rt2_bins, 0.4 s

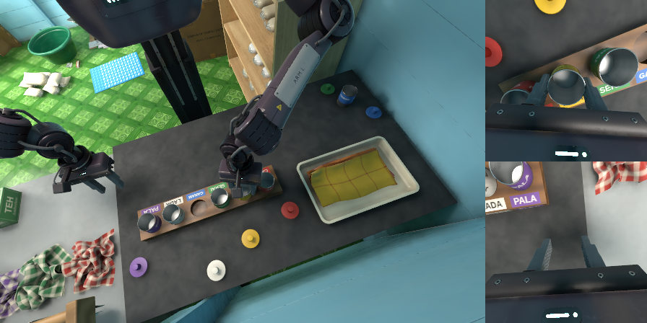R 291 -311 110, 20 -2 -98, -15 -99 -1, 47. L 452 47 62, 17 -10 -98, -52 -85 0, 51. Base. Camera 654 14 693, -41 10 -91, 40 91 -8

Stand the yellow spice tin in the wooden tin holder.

0 128 128 128 128 128 128 147 128 128 125 128 128 128 114 128 128 128
